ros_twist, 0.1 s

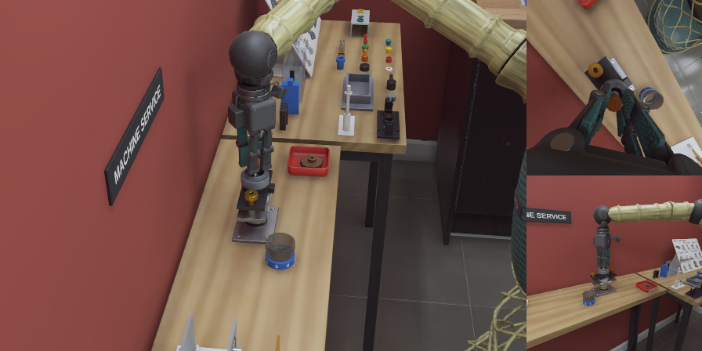R 719 -30 167, 0 -2 -100, -58 82 -1, 21. Camera 585 1256 1002, 8 -83 -56, -100 -9 -1

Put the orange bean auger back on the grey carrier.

twist: {linear: {x: 0.000, y: 0.000, z: -0.021}, angular: {x: 0.00, y: 0.00, z: 0.00}}
gripper: {position: 0.013}
